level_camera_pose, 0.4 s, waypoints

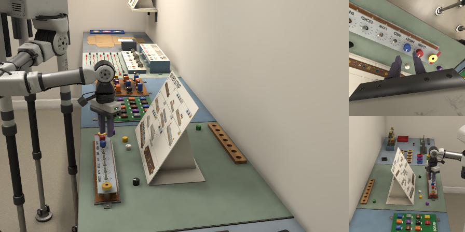R -218 570 1192, 0 100 0, -77 0 64, 31. Base. Camera 670, 2 39 92, 100 -4 0
R446643548500600500423500564031 B500500500

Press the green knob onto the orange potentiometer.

R454642553499600501417499556031
